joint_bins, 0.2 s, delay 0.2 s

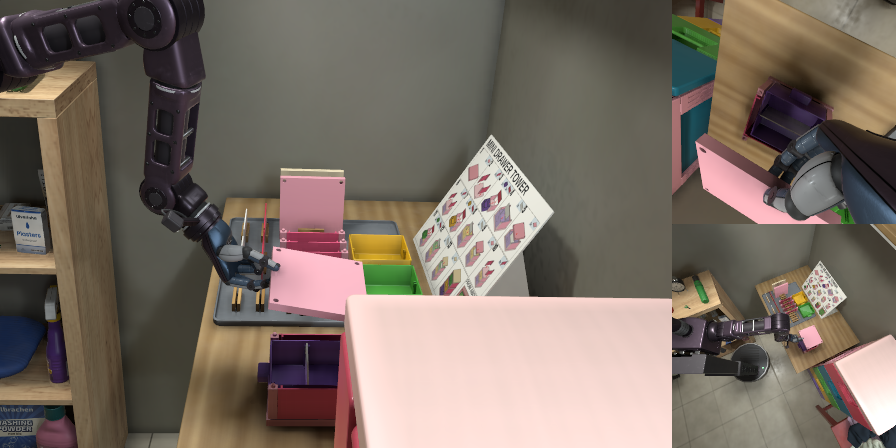R joints -1 114 -85 124 -4 -60 -3, 102 -608 995, 13 -99 -6, 3 7 -100, 7, tips 13 27 105, 20 46 105, 6 47 105, -8 36 47, -19 35 43. Torso joints 757. Base. Camera -769 -1034 1525, 85 32 -42, 37 -93 5

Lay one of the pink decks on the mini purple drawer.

127 110 129 111 128 127 127 0 128 128 128 128 128 128 128 128 128 128 128 128 128 128 128 128 128 128 128
